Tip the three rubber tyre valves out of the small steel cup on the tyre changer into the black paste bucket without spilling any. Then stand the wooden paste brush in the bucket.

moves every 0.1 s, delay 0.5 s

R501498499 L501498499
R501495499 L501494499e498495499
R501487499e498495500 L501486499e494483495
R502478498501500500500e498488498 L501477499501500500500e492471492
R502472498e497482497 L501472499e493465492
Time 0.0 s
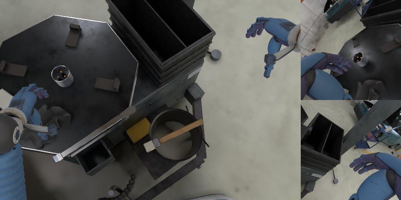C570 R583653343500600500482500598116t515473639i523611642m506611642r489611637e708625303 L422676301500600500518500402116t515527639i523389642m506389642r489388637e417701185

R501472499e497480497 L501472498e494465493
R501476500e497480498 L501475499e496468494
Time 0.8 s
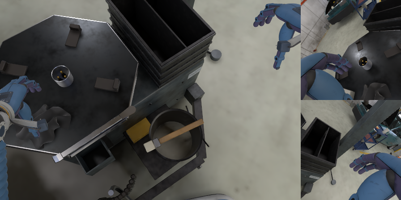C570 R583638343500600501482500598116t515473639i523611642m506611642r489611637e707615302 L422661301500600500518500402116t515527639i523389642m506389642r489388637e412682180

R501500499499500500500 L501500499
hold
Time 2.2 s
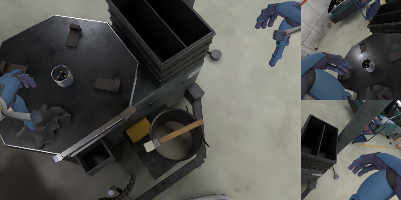C570 R581639342496600493497507600103t515483641i523600642m506601642r489601637e705608301 L421656303502600501522501403113t515522641i523394643m506393642r490392637e410666176

R493540493491521504500t500506499i500496500m500496500r500496500 L497508510503492496500
R493539493491522504500t500502501i500497500m500499500 L497509510504492497500
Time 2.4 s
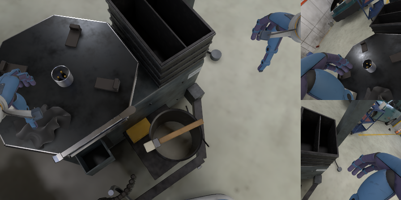C570 R579647340491599487512514598091t515487643i523593642m506594642r490594637e703612302 L421657305504600503526502404114t515522641i523393642m506393642r490393637e411668176

R494539492491522504500t500511503i499489499m500494499 L497510511504492496500
R494539492491522503500t500497498i500499500m500499500e489525499 L497510511503492496500
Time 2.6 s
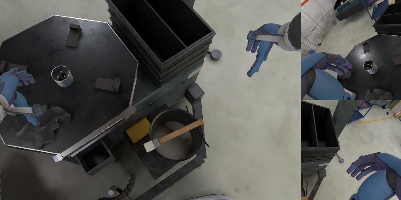C570 R577656338485597482527522594077t515495642i523586642m506587642r490587637e700618303 L420659308507600505531503405115t515523640i523393642m506393642r490393637e412670177

R494539492491522502500t500500497i500501500e490514501 L497509512503491496500
R494538493492522502500t500497499i500501500m500499500e489515500 L497509512504491496500
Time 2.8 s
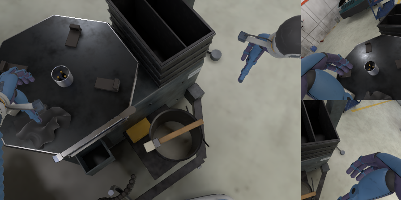C570 R575665337478595478541530586074t515496643i523584642m506585642r490585637e698624303 L419661310510599508537504407115t515523640i523393642m506393642r490393637e414672178

R494537493492522501500t500502500i500502500m500501500e488522498 L497510511504491496500
R494537492492523500500 L497510511504492496500
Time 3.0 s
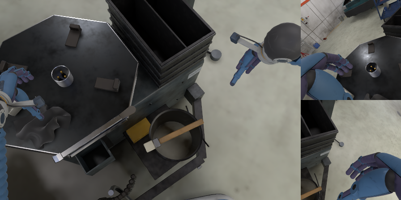C570 R573674335471593476553537576069t515499645i523582642m506584642r490583637e696630303 L419664313512599511543505410115t515523640i523393642m506393642r490393637e416675179

R494537492493523499500m500501500 L497510511504492496500
R494536493493523498500 L497510511503491496500
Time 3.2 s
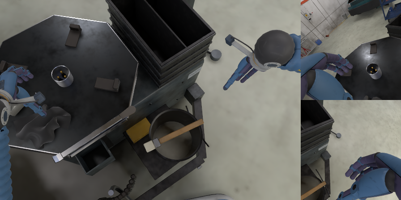C570 R571683333465590474564543563064t515500644i522578642m506581642r490583637e694636303 L418666315514598514548506413115t515523640i523393642m506393642r490393637e418678180

R493534493493522497500e484515500 L496509512503491496500
R494534493493522497500e484508503 L497509512504491496500
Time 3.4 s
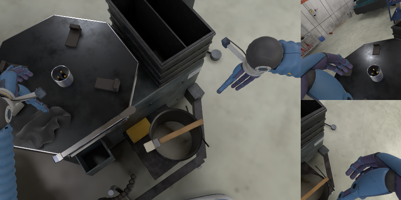C570 R569691332460588475573547549066t515500643i523579642m506581642r490583637e692639302 L417669318516597518555506416115t515523640i523393642m506393642r490393637e420680182

R494533494493523496500e484514500 L497509511504491496500
R495533493493523495500e481521498 L497511511503492496500
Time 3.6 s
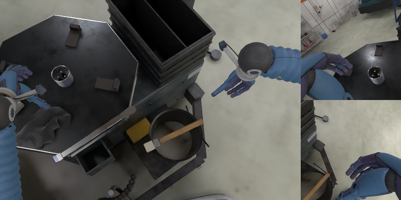C570 R567700331456587477581549532066t515500643i523581642m506582642r490583637e690644302 L416672321519596522560507420115t515523640i523393642m506393642r490393637e422683183

R495530494493522494500 L497509512504492497500
R494530494493521493500 L498510511504491497500
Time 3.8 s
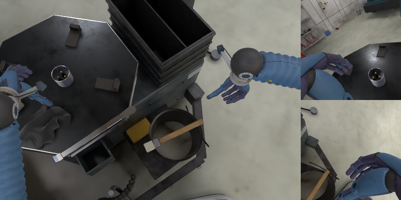C570 R565708329454587480586549515066t515501643i523581642m506582642r490583637e687650301 L415674324520595525565506425115t515523640i523393642m506393642r490393637e424686185

R494529495493521493500 L497510511503491496500
R494529495493521492500 L497509511503492496500
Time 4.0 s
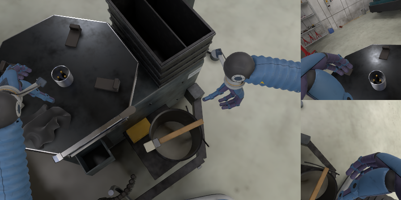C570 R564716328453587484588547498066t515501643i523581642m506582642r490583637e684651301 L414677327522593529570506429115t515523640i523393642m506393642r490393637e427688186

R495528495493522492500e478511499 L498508510503493496500
R494528494493521492500e479505502 L498507509503493497500
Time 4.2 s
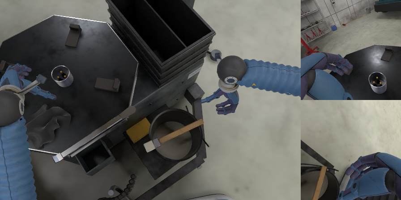C570 R563723327454588487588543480066t515501643i523581642m506582642r490583637e681656300 L413679330523592533575505434115t515523640i523393642m506393642r490393637e429691188

R495527496493521492500e479509499 L499506508503493497500
R495529495493521492500 L499507507502494498500
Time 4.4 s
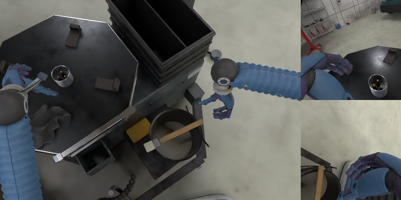C570 R561730326457590489586536464066t515501643i523581642m506582642r490583637e677660300 L412682333523590537579505439115t515523640i523393642m506393642r490393637e432693190

R495527497493521492500 L499505507502495498500
R495525496494519492500 L499503505502496498500
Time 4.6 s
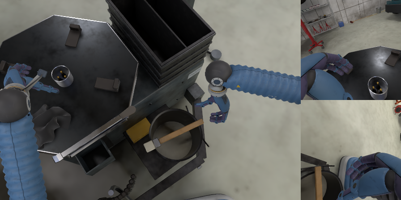C570 R560737325462592491581529449066t515501643i523581642m506582642r490583637e673665298 L412684335524589540583503444115t515523640i523393642m506393642r490393637e435695192

R496521496495516494500 L499502504502497499500
R497515497496512496500 L500501503501497499500
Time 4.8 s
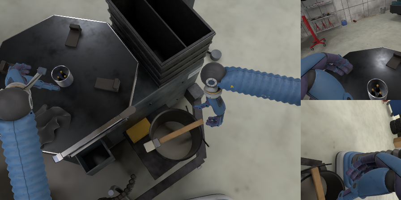C570 R559743324466594492573521435066t515501643i523581642m506582642r490583637e669665299 L411686338524587543585502448115t515523640i523393642m506393642r490393637e437697193

R499509498497508497500 L501501502501497499500
R499503499 L501499501
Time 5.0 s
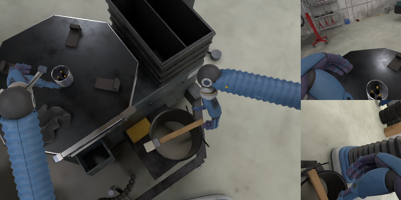C570 R558750324471595492562512423066t515501643i523581642m506582642r490583637e665669298 L410688339523586545588501452115t515523640i523393642m506393642r490393637e439699195

R500500499500501500500
hold
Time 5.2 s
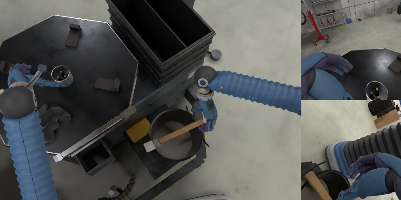C570 R557756323475596491552505415066t515501643i523581642m506582642r490583637e661673296 L410689341524585547589501454115t515523640i523393642m506393642r490393637e440700196

hold
hold
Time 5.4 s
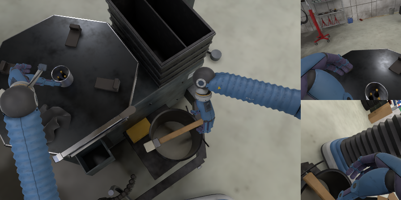C570 R556759322477597490545501411066t515501643i523581642m506582642r490583637e659675295 L410690342523584548590500456115t515523640i523393642m506393642r490393637e442700196

hold
R501497500 L501497499
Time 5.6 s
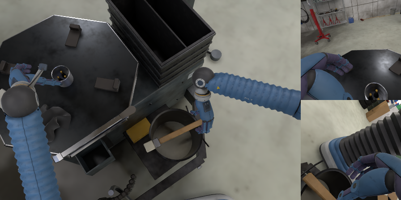C570 R556760322478597490543500410066t515501643i523581642m506582642r490583637e658676294 L410690342523584549590500457115t515523640i523393642m506393642r490393637e442701197

L501496499
R501497499
hold
L501497499
hold
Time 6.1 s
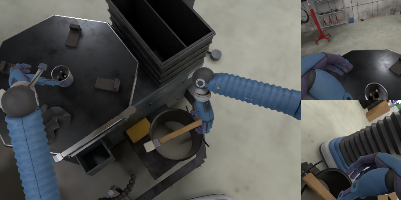C570 R556760322478597490543500410066t515501643i523581642m506582642r490583637e658676294 L410690342523584549590500457115t515523640i523393642m506393642r490393637e442701197

R500501499t500503500i500497500m500497500r500497500 L502501500501500499500t500498501i500502500m500502500r500503500
R499509499t500506501i500495500m500494500r500494500 L503509503503500498500t500496501i500504500m500505500r500505500
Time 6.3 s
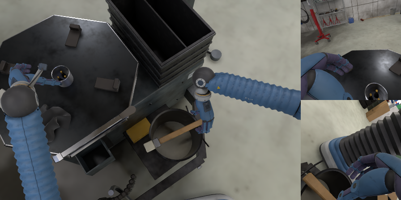C570 R556759322478597490543500410066t515501643i523581642m506582642r490583637e658676294 L410689342523584549590500457115t515523640i523393642m506393642r490393637e442701197

R497517498m500495500r500495500 L504519506506500497500t500495501i500504500r500505500
R495523497t500505500i500495500m500495500r500495500 L505529510510500496500t500495501i500505500m500505500r500505500
R495527496t500505500i500495500m500495500r500495500 L506536512511500495500t500495500i500505500m500504500
R495527496t500502500i500499500m500499500 L507537515510499495500e522518498
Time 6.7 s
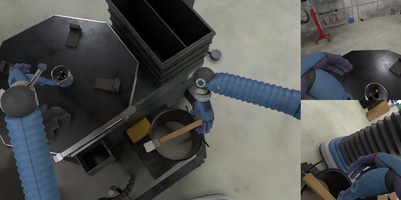C570 R556759322478597490543500410066t515501643i523581642m506582642r490583637e659676294 L410689342523584549590500457115t515523640i523393642m506393642r490393637e442701197

R495527497t500513502i500492499m500496500 L508534517509499496500r500501500
R495527497t499500500i500499500m500499500 L510529518506500497500
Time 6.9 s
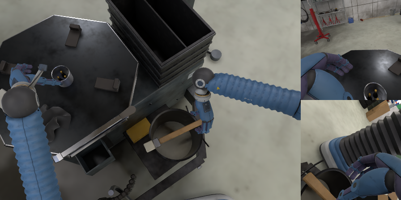C570 R556761322478597490543500410060t515504643i523579642m506579642r490580637e658676294 L410691343524583550590500457112t515522641i523395642m506395642r490395637e443702197

R495524496t500510501i500495499m500497499 L509523517504500499500
R497518497t500494499i500502501m500500501 L508516514
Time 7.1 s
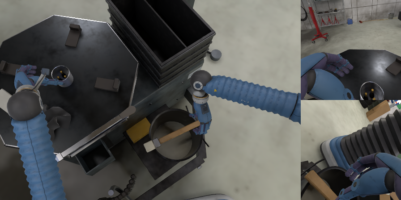C570 R555766322478597490543500410055t515507644i523576642m506576642r490577637e655679293 L411698345527579556590500457106t515519641i523398642m506398642r490398637e447706195

R498512498t500496499m500500501 L506509509
R500505499m500501501 L504502504
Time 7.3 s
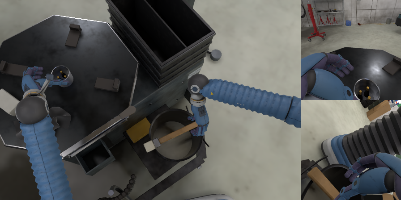C570 R554773321478597489543500410048t515511644i523573642m506573642r490574637e652681291 L412706349530573561590500457100t515516642i523401642m506401642r490400637e452710194

L501499500
hold
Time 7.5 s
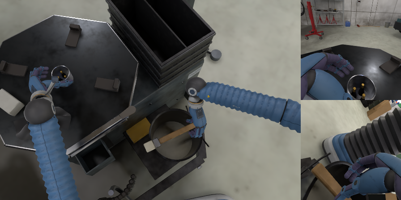C570 R552779320478597489543500410039t515517645i523570642m506572642r490573637e649683290 L414713353532569565590499457098t515515641i523401642m506401642r490400637e456712196

hold
Rt500503500i500496499m500496499r500497500 Lt500497501i500502500m500503500r500503500
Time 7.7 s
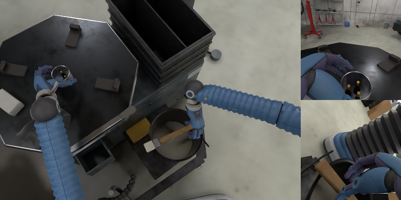C570 R551784320478597489543500410038t515517645i523570642m506571642r490573637e646685289 L416717356532568566590500457099t515515641i523401642m506401642r490401637e458713198

Rt500506500i500493499m500493499r500494500 Lt500495503i500506500m500506500r500506500
Rt500510500i500490500m500490500r500491500 Lt500490501i500509500m500509500r500509500
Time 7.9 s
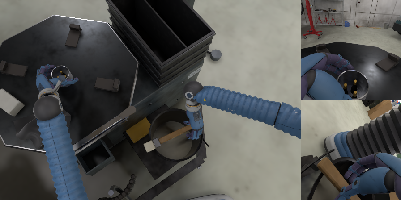C570 R551786320478597490543500410045t515512644i523571643m506572643r490573637e645686288 L416718358531568566590500457099t515515641i523401642m506401642r490401637e459713198

Rt500511500i500489500m500489500r500489500 Lt500491500i500511500m500510500r500511500
Rt500506500i500493500m500493500 Lt500491499i500511500m500511500r500511500
Rt500511500i499495497m500499498r500496500 Lt500496500i500505500m500505500r500505500
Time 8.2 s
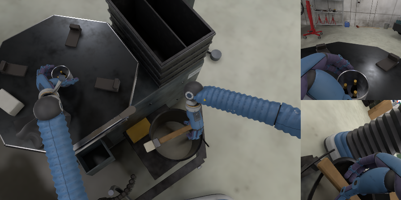C570 R551785320478597490543500410045t515512644i523571643m506572643r490573637e645686288 L416718358531568566590500457099t515515641i523401642m506401642r490401637e459713198

Rt501528499i498488494m500496496r500497499 Lt500497498i500504500m500505500r500504500
Rt503543495i497481491m500492495r500496498 Lt500497502m500503499r500501500
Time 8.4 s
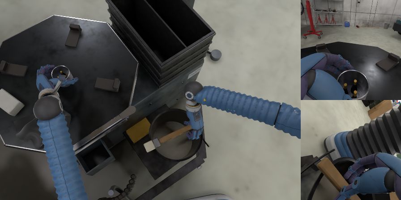C570 R551786320478597490543500410039t515515644i523568642m506569642r490570637e645686288 L416718358531568566590500457094t515513642i523404642m506404642r490403637e459713198

Rm500490496r500494498 Lt500481506i499513498m500510498
Rt503541494i497477491m500487496 Lt500464506i498521496m500514497r500504499
